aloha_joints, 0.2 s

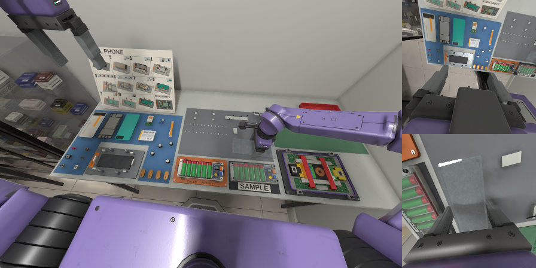R joints 122 49 44 122 78 74 -47, 420 -198 831, 0 0 -100, 100 -2 0, 75. L joints 170 55 41 94 6 -143 84, 407 346 1198, 0 0 -100, 0 -100 0, 94. Torso joints 681. Base. Head 7 58. Camera 119 9 1382, 53 7 -85, 12 -99 0
[2.963, 0.953, 0.718, 1.648, 0.102, -2.494, 1.472, 1.00, 2.137, 0.851, 0.776, 2.126, 1.362, 1.289, -0.820, 0.80, 0.681, 0.000, 0.000, 0.000, 0.124, 1.011]

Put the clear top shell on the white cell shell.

[2.962, 0.954, 0.718, 1.648, 0.101, -2.495, 1.471, 1.00, 2.190, 0.844, 0.808, 2.151, 1.400, 1.344, -0.824, 0.74, 0.681, 0.000, 0.000, 0.000, 0.124, 1.011]
